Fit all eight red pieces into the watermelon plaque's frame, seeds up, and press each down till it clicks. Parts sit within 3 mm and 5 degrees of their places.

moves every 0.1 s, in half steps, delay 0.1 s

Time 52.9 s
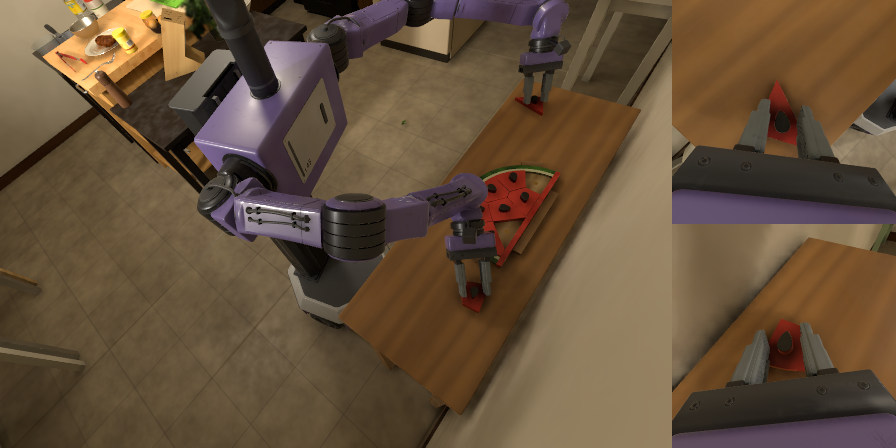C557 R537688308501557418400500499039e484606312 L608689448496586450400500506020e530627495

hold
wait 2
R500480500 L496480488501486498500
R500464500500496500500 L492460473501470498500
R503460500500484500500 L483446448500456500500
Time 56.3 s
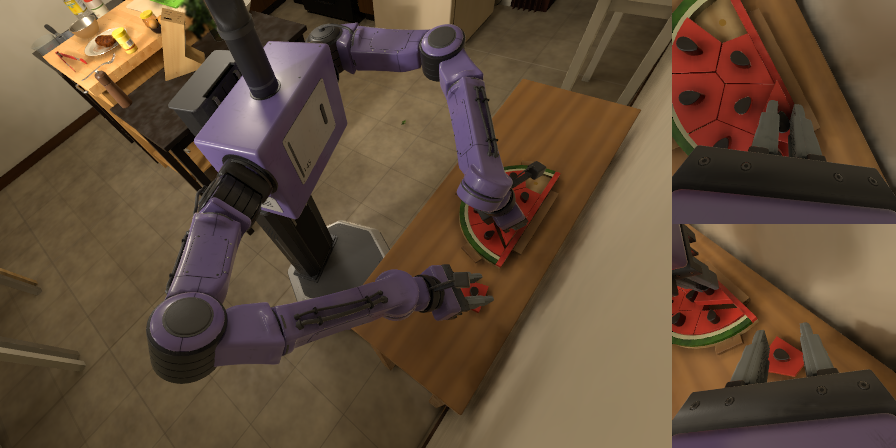C557 R539676307580557521526500403039e429599274 L567682347549587512523500403017e534620424

R492506501500448500500
R490508500500448500500
R489510502502448501500
R488512504502448501500e528520498
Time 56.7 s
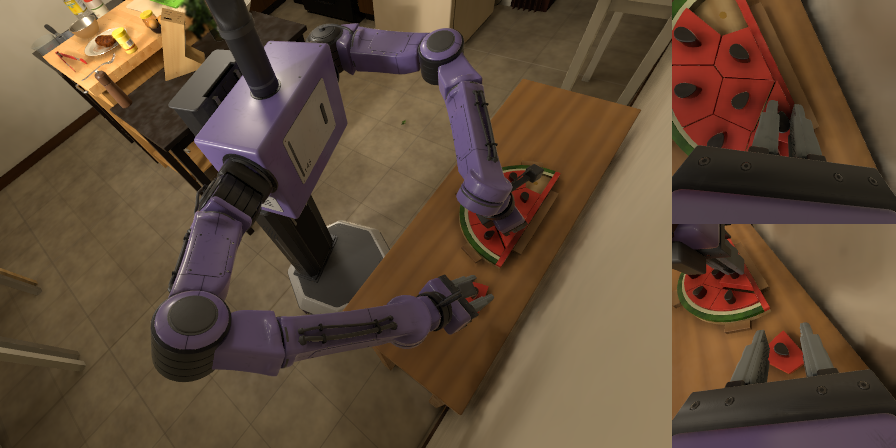C557 R538677308571557543552500415039e430599274 L566683347548587512525500403017e534621423

R489512505500450500500
R491510506500454500500
R492508504500460500500
R495504504500472500500
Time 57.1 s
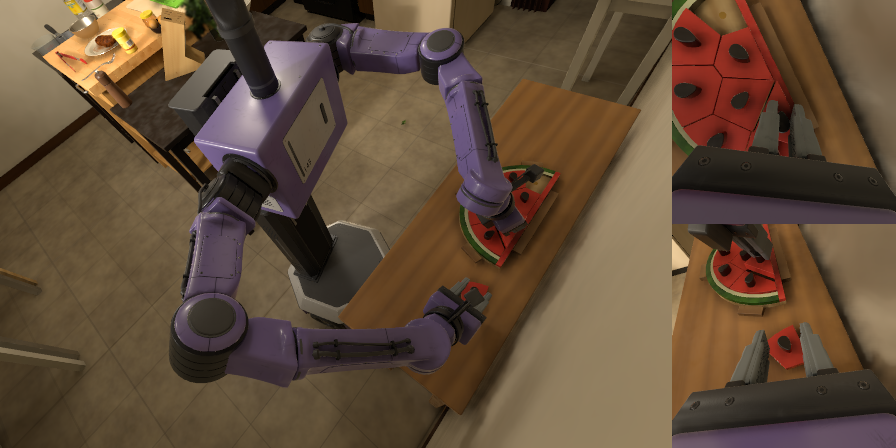C557 R536679308556557560573500432039e435602274 L566683347548587512525500403017e534621422

hold
hold
hold
hold
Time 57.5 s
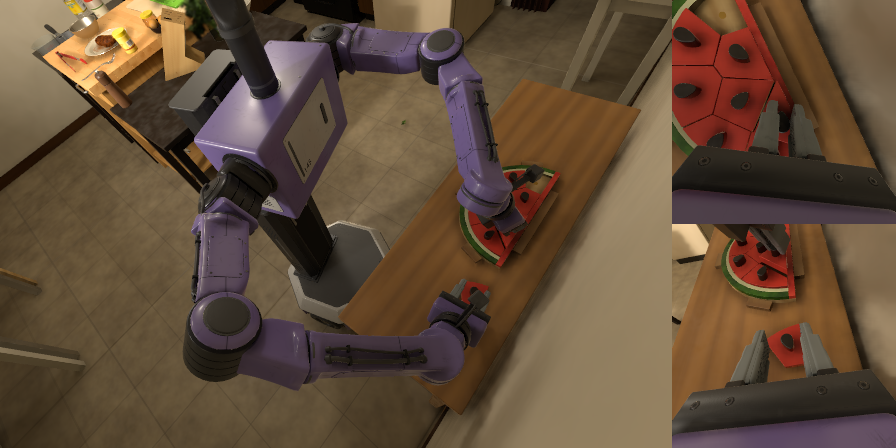C557 R536680309548557567581500441039e438603275 L567683347548587512525500403017e534621422

R507522510 L500506500
R514542518 L499510502
R517552522 L498512503
R514542518 L498512503
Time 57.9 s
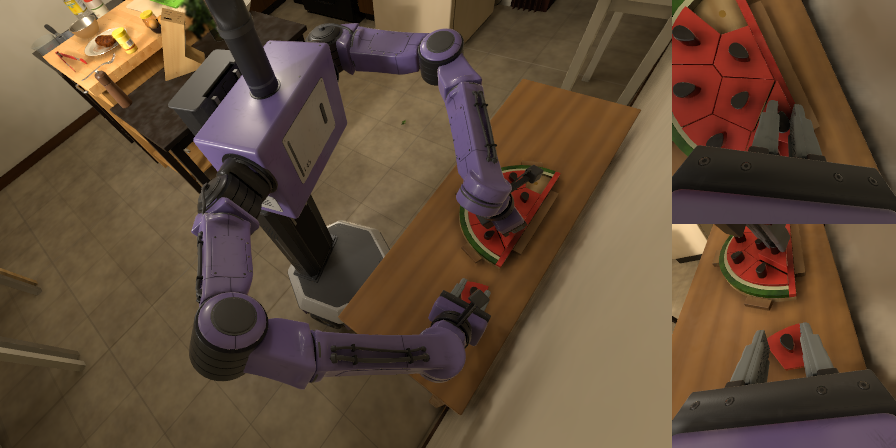C557 R537683310548557567581500442039e440605275 L566683347548587512525500403017e534621422

R509526511 L498512503
R504512505500502500461 L498512503
L499512502
L500512500
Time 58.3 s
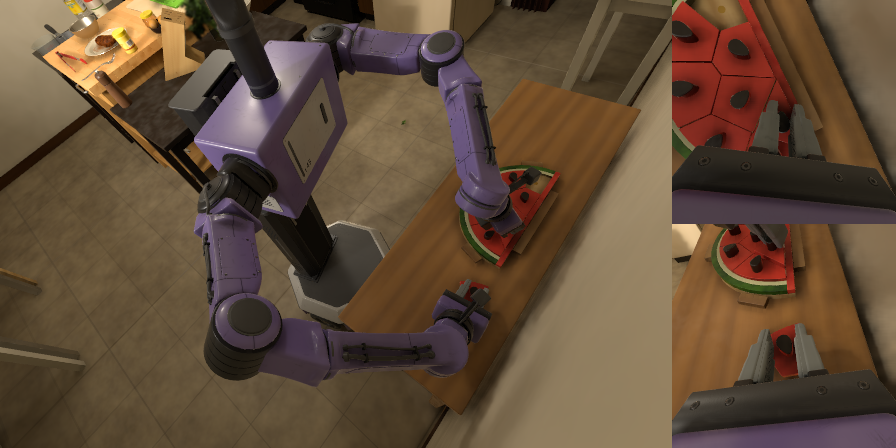C557 R538688312548557567581500441018e443608275 L566685347549587512525499403017e534622423

hold
hold
hold
hold
hold
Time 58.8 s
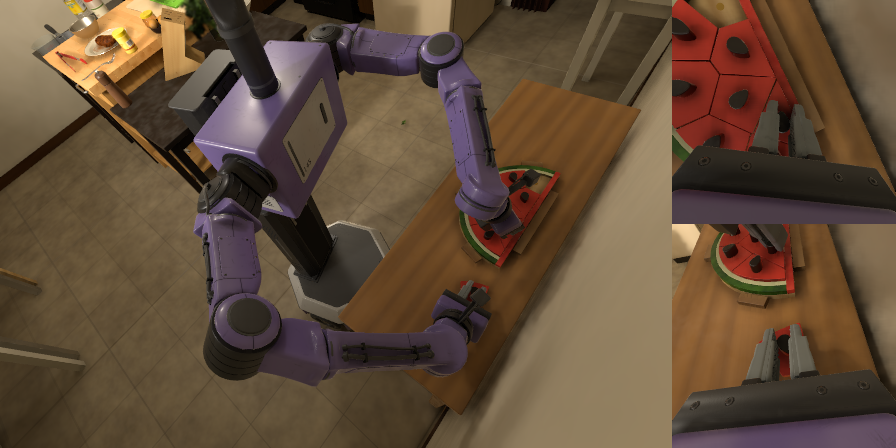C557 R538688312549557567581500441017e443608275 L566686347549587512525500403017e534623422

L500512500
L501522498
L503530500
L503536500
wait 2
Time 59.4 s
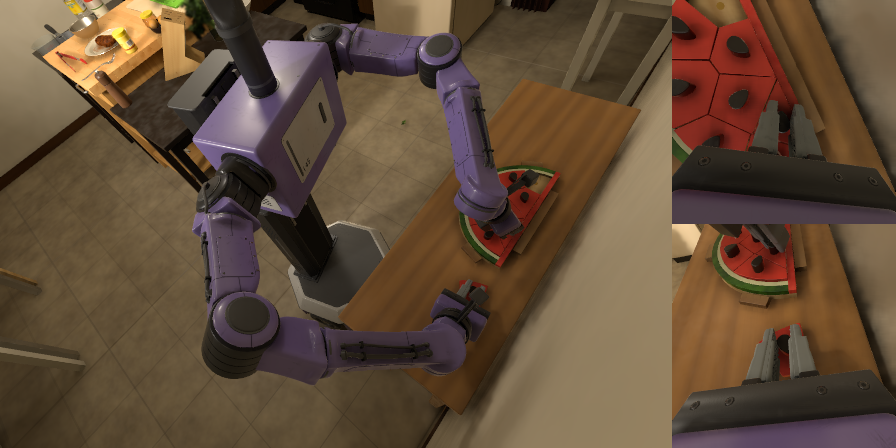C557 R538688312549557566581500441017e443608275 L566687347549586512526499403017e534623422

L501518498
L500504500
L500500500
L498498499500502503522
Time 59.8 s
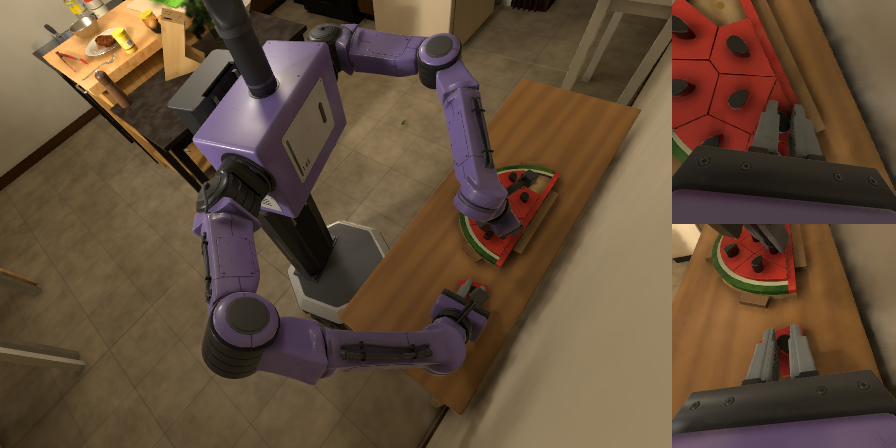C557 R538688312549557566581500441017e443608275 L566687347549586513526499403017e534623422

L498496499499500502500
R502496501 L500490500
R509474511500502500500 L503464510
R522450528500504500500 L504436522e512468531
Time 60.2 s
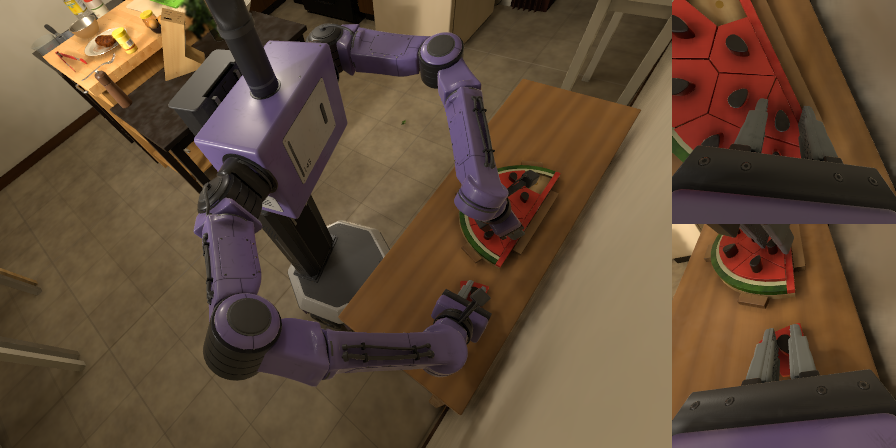C557 R538688312549557567581500441017e443608275 L566687347549587512525499403039e534623422

R543436557500506500500 L510414551
R560438582500506500500 L514408581500500500517
R573448601500506500500 L520418610
R582460609500506500500 L523432627
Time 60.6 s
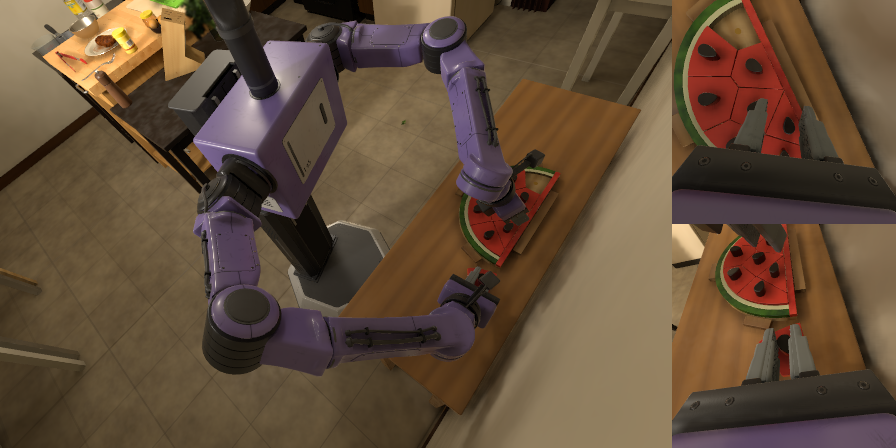C557 R544680319550557565579501439017e446602278 L567675353549586512525499403053e537617430

R584472613500508500500 L525448638
R586480614 L524460642
R586486617500508497500 L524470647502500501500
R586492617500508497500 L524478649
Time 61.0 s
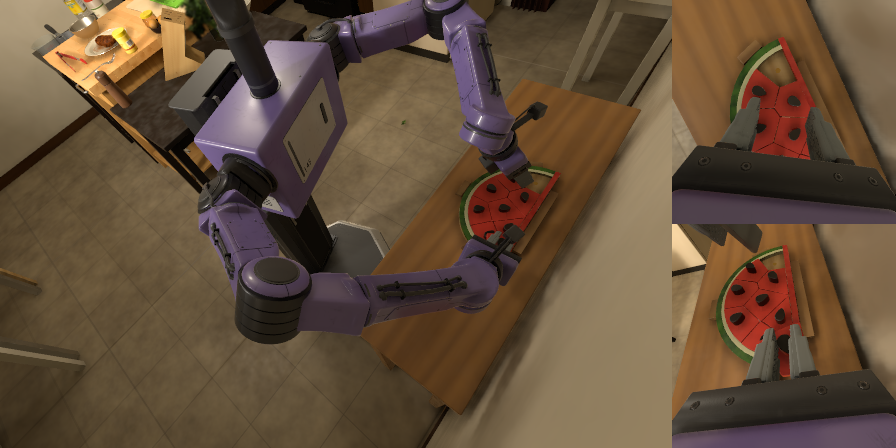C557 R557674336552557564577501436017e459599286 L571666373549586512525499403056e540610451

R586498617500508500500 L526486651
R587502616500508500500 L526490651
R587506616500508500500 L526494651
R586510617501508498500 L526498651
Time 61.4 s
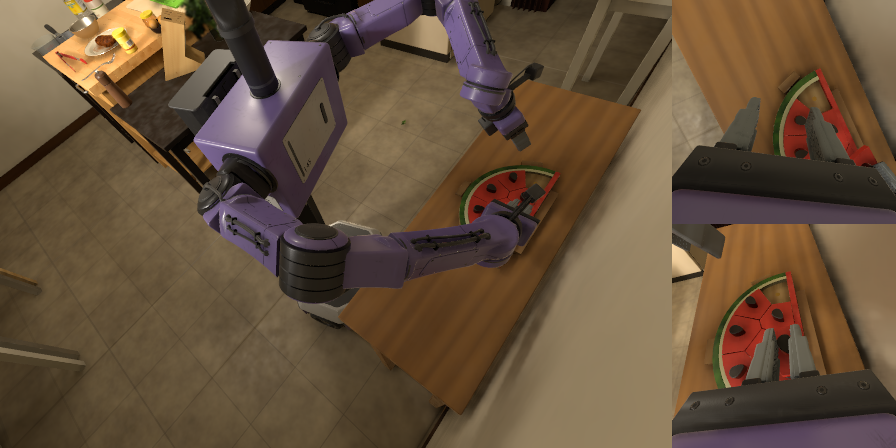C557 R571674354554557562575501434017e472599298 L575663397549587512525499403056e538609473

R586518614501508498500 L526502651
R581526611501508498500 L524504647
R567534592 L521506625
R550538567501506498500 L516506599
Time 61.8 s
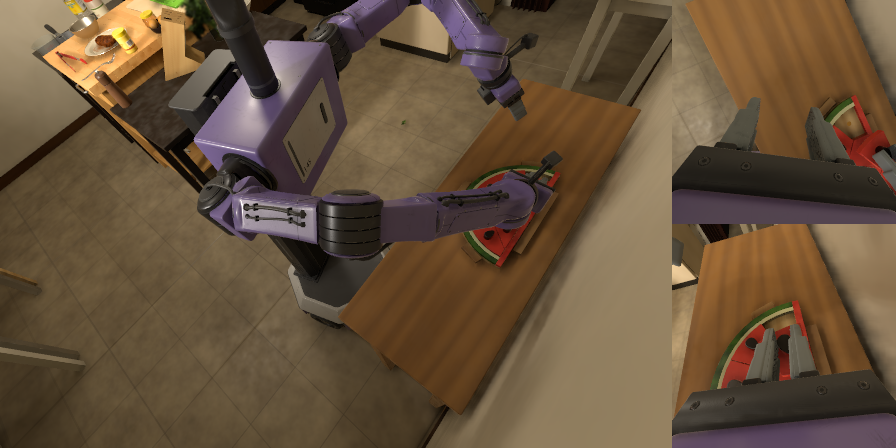C557 R584676372556557560573501431017e484604314 L580662420549587512525499403056e529611494

R529530538 L510504561
hold
hold
hold
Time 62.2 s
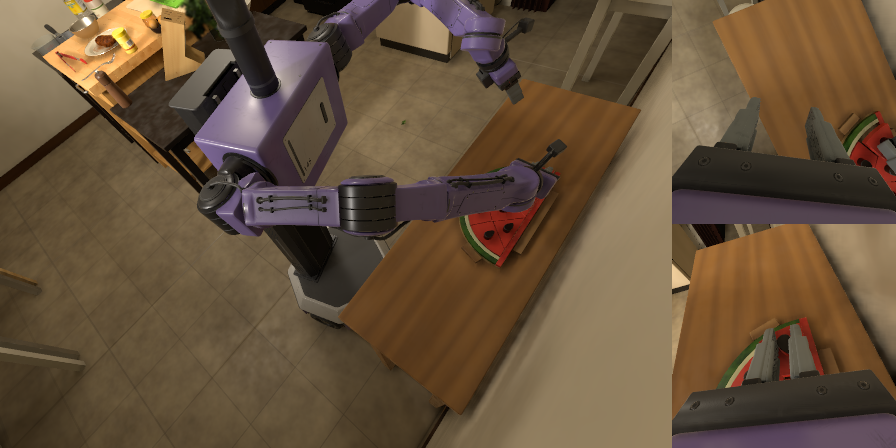C557 R591681381558557559571501429017e489611324 L582663433548587512525499403056e522614504

hold
hold
R500506500
R500510497
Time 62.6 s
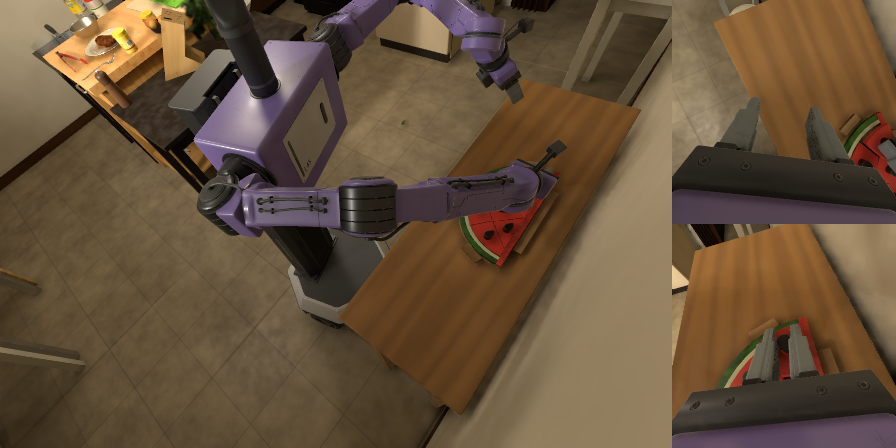C557 R591681381558556559571501429017e489611324 L582663433548587512525499403056e522614504

R497512498
R497510498
R496512499
R498512499
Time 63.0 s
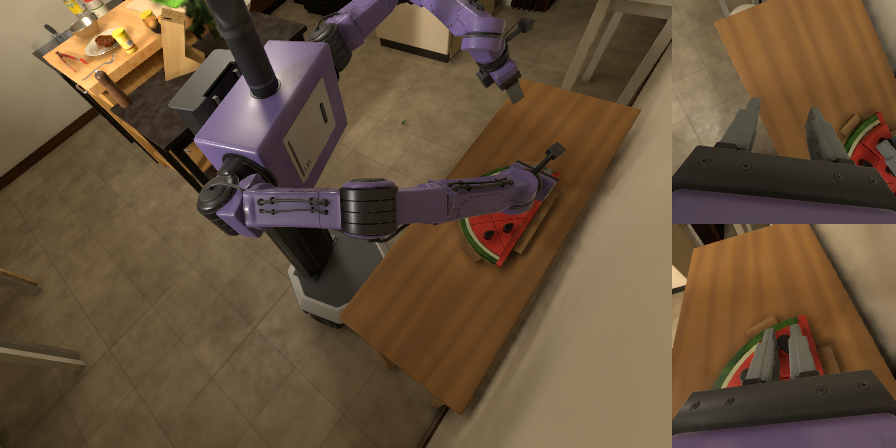C557 R591683381558556559571501429017e489612324 L582663433548587512525499403056e522614504

R500512500
R500510500
R500508500
R500504500
